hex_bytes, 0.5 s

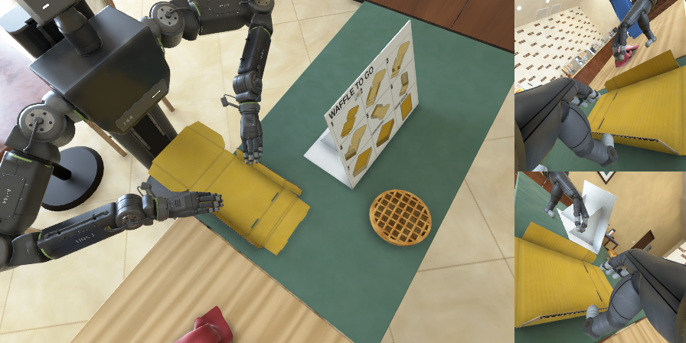R -213 739 239, 41 90 12, 88 -43 20, 67, tips 13 10 91, 18 88 104, 3 90 105, -11 90 102, -23 87 86. L -89 739 406, 0 90 -43, -6 43 90, 66, tips 12 -10 91, 18 -88 105, 3 -90 105, -11 -90 102, -24 -88 86. Base. Camera 826, -8 91 41, 100 8 0

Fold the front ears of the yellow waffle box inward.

8037FE7FD8008008002B28008008008008008008008008008008008008008008008007FC80780080080029081282A850800800800800800800800800800800800800800800800
